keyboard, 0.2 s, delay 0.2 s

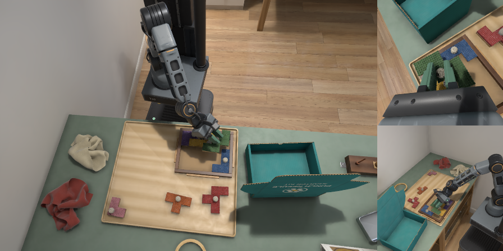R 60 961 398, 63 67 -39, -50 -2 -86, 19. Base. Camera 1066, -5 90 43, 100 6 0

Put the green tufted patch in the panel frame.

> f10 x19
